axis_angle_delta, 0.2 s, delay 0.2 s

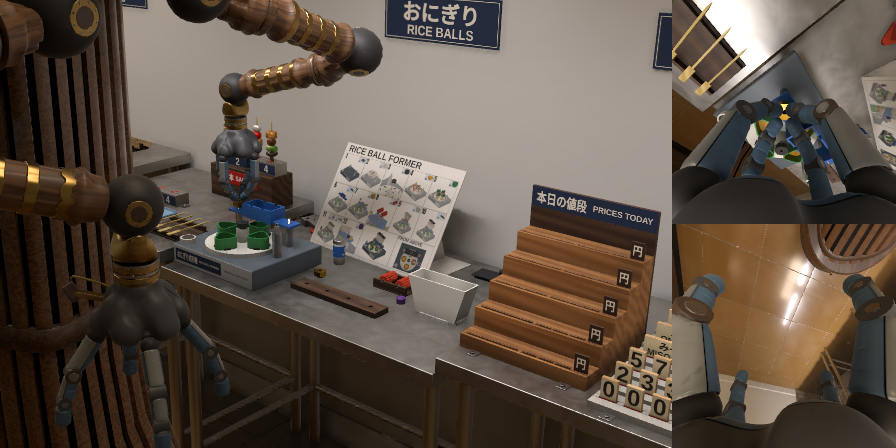R 300 -443 241, 0 0 -100, 77 64 0, 195, tips 0 -110 179, 109 0 179, 0 109 179, -109 0 179. L -54 728 164, 0 0 -100, 26 97 0, 14, tips 0 17 179, 16 0 179, 0 -16 179, -17 0 179. Base. Camera 875 -1433 883, -27 90 -33, 96 29 1

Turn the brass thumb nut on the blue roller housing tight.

right position: 0.0 0.0 0.0; rotation: 0.99 0.10 0.01 0.1; thumb: 0.0 0.0 0.0; middle: 0.0 0.0 0.0; ring: 0.0 0.0 0.0
left position: 0.1 0.0 -0.2; rotation: 0.00 0.00 1.00 46.6; gripper: 1.4; thumb: 0.0 0.0 -0.1; index: 0.0 0.0 -0.1; middle: 0.0 0.0 0.0; ring: 0.0 0.0 0.0
base: 0.0 0.0 0.0
